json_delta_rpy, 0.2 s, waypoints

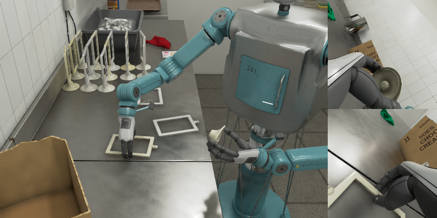R 602 -227 14, 0 0 -100, 79 61 0, 9, tips 15 34 124, 23 58 125, 7 59 125. L 461 55 166, 16 -91 39, -98 -17 -1, 79, tips 16 -1 125, 21 -96 125, 4 -92 125. Camera 1168 500 767, -61 -60 -52, -70 71 1

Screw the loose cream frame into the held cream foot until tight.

{"right": {"position": {"x": 0.1, "y": 0.0, "z": 5.2}, "grip": 0.00, "thumb": {"thumb_x": 1.0, "thumb_y": 16.0, "thumb_z": -5.0}, "index": {"index_x": -1.4, "index_y": -8.5, "index_z": -2.9}, "middle": {"middle_x": -1.0, "middle_y": -6.4, "middle_z": -3.0}}, "left": {"position": {"x": 0.2, "y": -0.1, "z": 0.0}, "grip": 0.66, "thumb": {"thumb_x": 0.2, "thumb_y": -13.0, "thumb_z": 0.9}, "index": {"index_x": 0.1, "index_y": 9.8, "index_z": 1.2}, "middle": {"middle_x": 0.1, "middle_y": 2.2, "middle_z": 0.0}}}
